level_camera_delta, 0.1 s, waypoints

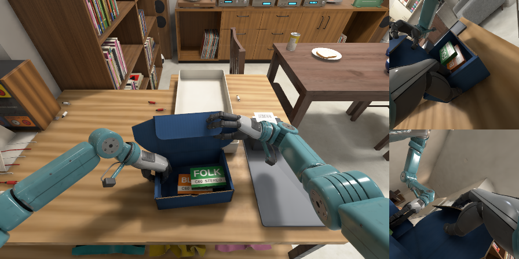R 63 427 407, -93 35 12, -36 -92 -15, 51, tips 15 21 124, 21 83 125, 4 91 125. L -116 562 319, 0 100 1, -98 0 -21, 4, tips 15 -37 124, 22 -54 125, 5 -56 125. Base. Head 0 46. Camera 598, 0 72 70, 100 0 0

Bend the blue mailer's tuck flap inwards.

R501502501500500499475t501507499i500491499m500491500 L500500501500501500496t503473488i497520491m500508496 B500501500 E500500
